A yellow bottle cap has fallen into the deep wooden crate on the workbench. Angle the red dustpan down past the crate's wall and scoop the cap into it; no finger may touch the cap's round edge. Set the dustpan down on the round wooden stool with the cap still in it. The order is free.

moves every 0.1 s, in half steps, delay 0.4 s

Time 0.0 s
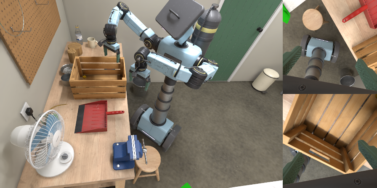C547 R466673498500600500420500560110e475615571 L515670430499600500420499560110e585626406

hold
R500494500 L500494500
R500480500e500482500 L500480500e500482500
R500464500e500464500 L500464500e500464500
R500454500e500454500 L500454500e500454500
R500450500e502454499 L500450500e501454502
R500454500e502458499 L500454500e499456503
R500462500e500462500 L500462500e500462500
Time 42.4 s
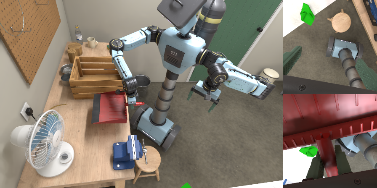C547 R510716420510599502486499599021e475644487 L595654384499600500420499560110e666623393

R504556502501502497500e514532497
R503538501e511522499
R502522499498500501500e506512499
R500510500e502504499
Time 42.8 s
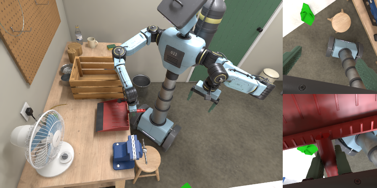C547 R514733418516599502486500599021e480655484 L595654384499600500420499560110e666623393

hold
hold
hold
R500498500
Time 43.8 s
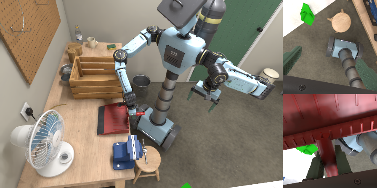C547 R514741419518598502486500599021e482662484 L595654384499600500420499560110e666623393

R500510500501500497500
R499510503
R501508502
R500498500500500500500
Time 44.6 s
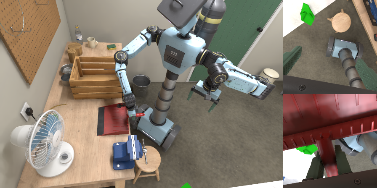C547 R514744418519598502486500599021e483663484 L595654384499600500420499560110e666623393

hold
R501500502501500497540 L500500500500500500460
R501500502500500496540 L500500500500500500460
R498502501501500497535 L500500500500500500460
L500500500500500500470
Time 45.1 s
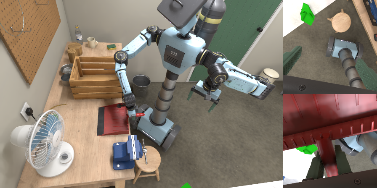C547 R514744418519598502486500599021e483663484 L595654384499600500420499560110e666623393

R500500500
hold
hold
R500500500
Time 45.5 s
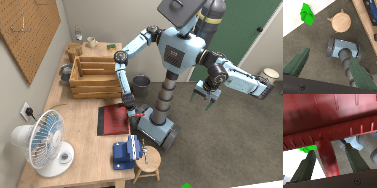C547 R514744419521598503486500599064e483664484 L595654384499600500420499560073e666623393

R498494501
R496478500499500503500
R490456503
R485430506500500504500
R477414516500500504500
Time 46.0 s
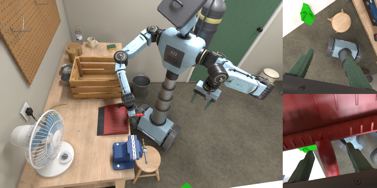C547 R514744419521598503486500599065e483664484 L595654384499600500420499560065e666623393

R471412530498500505500e456440532
R466416542499500507500
R462418551501500506500
R461420557500498504500
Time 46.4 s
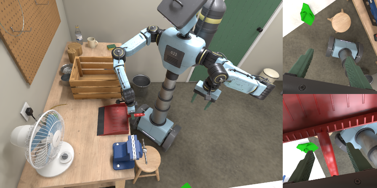C547 R511732420518598502486500599065e479658486 L595654384499600500420499560065e666623393

R460420559500498504500
R460422559501500506500
R462422558501500506500
R459430562500498504500e475458569
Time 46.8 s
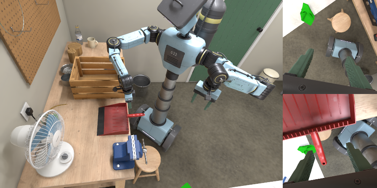C547 R504713430513599501486500599065e469646495 L595654384499600500420499560065e666623393

R453442568500498504500e477466577
R451462576500498504500e482478582
R448480582500498504500
R445490586500498504500
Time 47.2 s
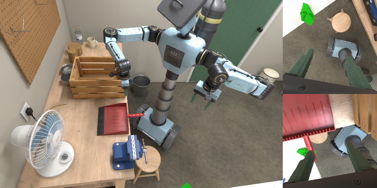C547 R495696443509600501485500599065e462637510 L595654384499600500420499560065e666623393

R443498590500498504500
R444500592500498504500 L494502501500502500500
R444498592500498504500 L486508503500506500500
R443498590500496504500 L471516510500510500500
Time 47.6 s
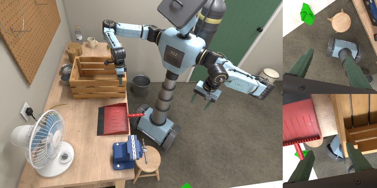C547 R484689460505600500484501599065e457631529 L595654384499600500420499560065e666623393

R443500590 L453524515500516500500
R441500591500498504500 L435532519500522500500
R441500591501498506500 L421540522500528500500
R443498590500498504500 L415544525500530500500
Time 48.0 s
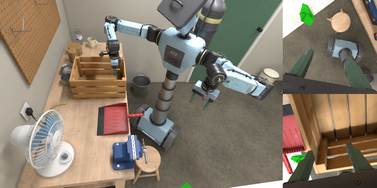C547 R471688481502600500482501598065e458633552 L593655385499600500421499562065e665623393

R443498590500498504500 L413544524500530500500e419504484
R444498592500498504500 L414544526498530501500e420504488
R444498592500498504500e549512562 L414544526498530501500
R443500590500498504500e547518554 L414544526500530500500
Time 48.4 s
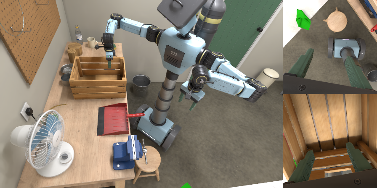C547 R459688501498600499480500598065e465636573 L578663389500600500434500575065e653624388

R443500590500498504500 L413544524500532500500
R443500590500498504500 L411544525501532502500
R446504591500498504500 L414544526501530502500
R447510590500496504500 L418548526498526501500
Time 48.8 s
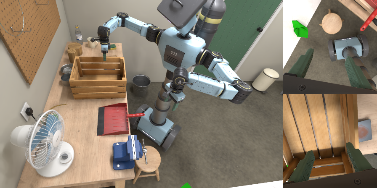C547 R446688521495600498478500598065e476638589 L559673395500600500453500588065e635626386

R448520587500496504500e529512523 L425552526498522501500
R448530587500498504500 L433558529501518502500
R450538586500498504500 L445564529501510502500
R453542587500498504500 L452570529498504501500e453532522
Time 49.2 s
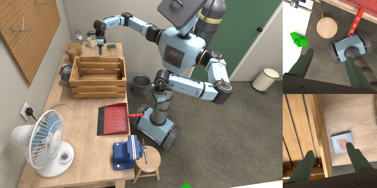C547 R434689541493600498477501597065e485640599 L539683401500600500475500597065e615630387

R452542585499498507500 L458576531498502501500e454530524
R455546583 L458576531
R458552579500498504500 L459576533
R463558572500496504500 L462572531
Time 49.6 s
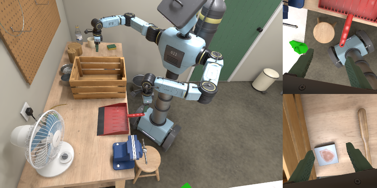C547 R422696560490599497474500597065e490642603 L526697407500600500486500599065e600637392

R469564563 L466562526
R475560553 L472550520
R482542538499500503500 L483534514
R491524521 L491520508
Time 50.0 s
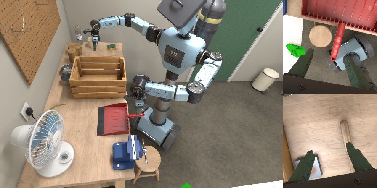C547 R412707578487599496473500596065e491643603 L516714414500600500487500599065e589645398

R498510508501500502500
hold
L500500500
hold
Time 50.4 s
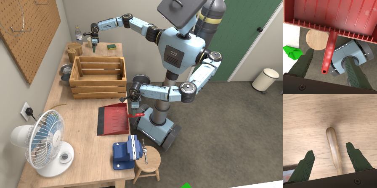C547 R407718588485599495472501596065e488644601 L511723418500600500487500599065e583652404

R500506500 L498508501
R496522500 L498524501
R493542499e482512485 L498544501
R487562498501500497500 L497562502
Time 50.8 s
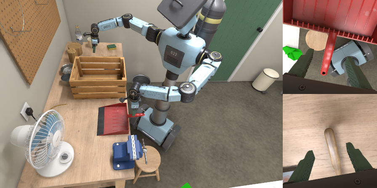C547 R407719588485599496472500596065e487644601 L511724418500600500486500599065e583653405

R487568498e456496458 L498566504
R488562500e449484451 L497556502
R490552503 L498544501
R489542501 L500534500
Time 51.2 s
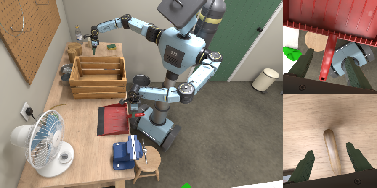C547 R406726588485599496472500596065e485645599 L511731418500600500486500599065e582656406

R491536500500500500500 L500524500500498500500
R495532498 L499510498
R496522498500500500500
L500500500
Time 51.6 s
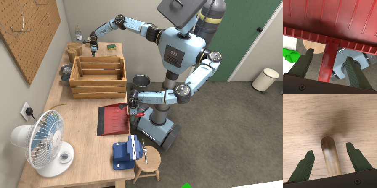C547 R404739588486599496472500596065e475643588 L510743419500600500486500599065e580663411

R500502500
L501500502
hold
hold
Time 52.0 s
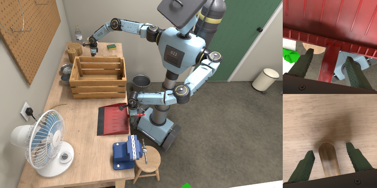C547 R403745588487599496472500596065e468645578 L510745419500600500486500599065e580665412

R500500500500500500460 L500500500500500500460
R500500500500500500460 L500500500500500500460
R500500500500500500460 L500500500500500500460
R500500500500500500460 L500500500500500500460
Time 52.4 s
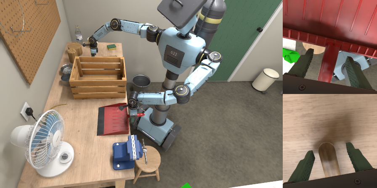C547 R403745588487599496472500596065e468645577 L510745419500600500486500599065e580665412

R500500500500500500469 L500500500500500500471
hold
hold
hold
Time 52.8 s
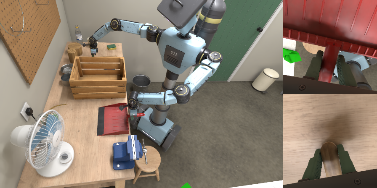C547 R403745588487599496472500596030e468645577 L510745419500600500485500599023e580665412

R511492499
R525486495501500497500
R545490490500502496500
R558492485e550486568 Le502500499
R568492482
R581492481
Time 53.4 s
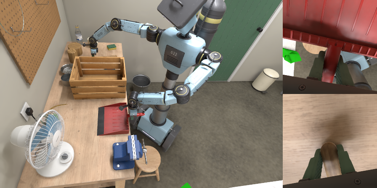C547 R403745588487599496472500596029e469644579 L510745419500600500485500599022e580665412

R589496475
R594498474
R592500475499498498500
R584502478
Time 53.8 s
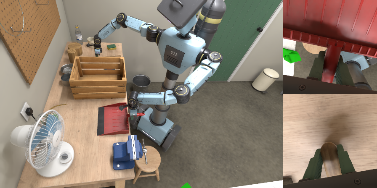C547 R415743585488599497473500596029e479640594 L510745419500600500485500599022e580665412

R566508483e526486517
R544512489
R526512492
R515510498
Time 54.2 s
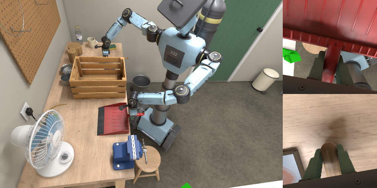C547 R435742580488599497472499596029e490634603 L510745419500600500485500599022e580665412

R509508500
hold
R502500499
hold
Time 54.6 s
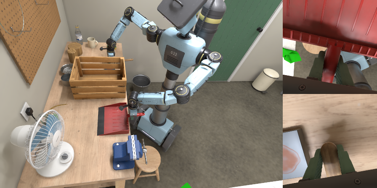C547 R446744577488599497472500596029e493632605 L510745419500600500485500599022e580665412

hold
R500500500500500500513
hold
hold
hold
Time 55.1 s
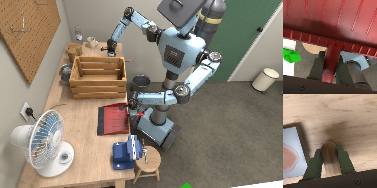C547 R447745577488599497472500596029e493632605 L510745419500600500485500599022e580665412

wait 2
R500502500502500495500
R503502501503500489500
R504502502505500481500
R505500504509500472500
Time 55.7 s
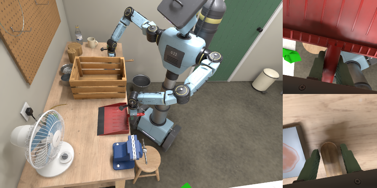C547 R447745577488599497472500596042e493632605 L510745419500600500485500599022e580665412

R506500503511500466500
R507500501511502466500
R507500501511502466500
R506500503511500466500
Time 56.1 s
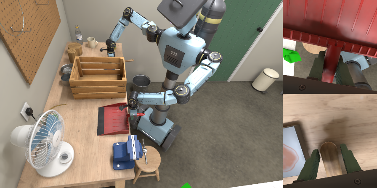C547 R448745577496600499472500596042e490633603 L510745419500600500486500599022e580665412

R506500503510500465500
R506498503510500465500
R505496502511500466500
R505496502511500466500
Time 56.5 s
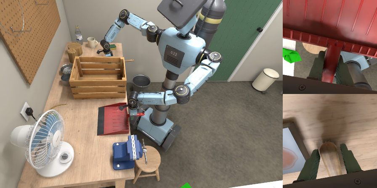C547 R449745578522597507472500596042e482636596 L510745419500600500486500599022e580665412

R506496503511500466500
R504496502511500466500
R503496501509500472500
R503496501508500477500e489540460
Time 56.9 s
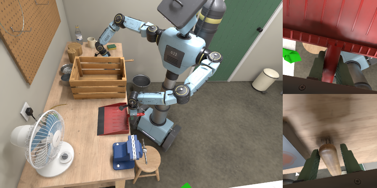C547 R450745578547587514472500596042e473641586 L510745419500600500486500599022e580665412

R504498502505500485500
R503500501
hold
hold
